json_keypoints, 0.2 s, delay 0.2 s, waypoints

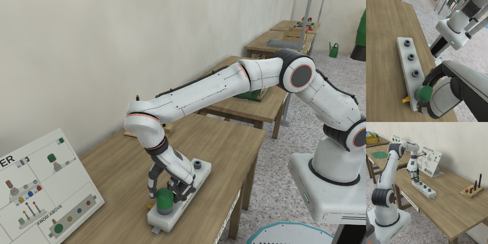R 661 178 103, 28 7 -96, -92 -27 -29, 48, tips 23 29 177, 33 97 177, 9 100 177, -15 61 79, -31 59 72. Base. Camera 585 794 697, 4 -88 -48, -100 -5 1
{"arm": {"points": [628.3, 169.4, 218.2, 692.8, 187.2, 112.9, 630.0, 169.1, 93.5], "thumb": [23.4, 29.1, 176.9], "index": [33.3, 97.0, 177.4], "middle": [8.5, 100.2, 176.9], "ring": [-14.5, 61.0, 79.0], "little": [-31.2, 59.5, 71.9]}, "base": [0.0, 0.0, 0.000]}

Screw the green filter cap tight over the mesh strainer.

{"arm": {"points": [627.3, 169.0, 217.9, 694.8, 190.5, 114.1, 626.9, 169.6, 92.3], "thumb": [24.1, 25.8, 177.1], "index": [33.6, 100.9, 177.4], "middle": [8.7, 104.0, 176.9], "ring": [-14.4, 60.7, 79.0], "little": [-30.4, 59.0, 72.4]}, "base": [-0.1, 0.5, 0.000]}
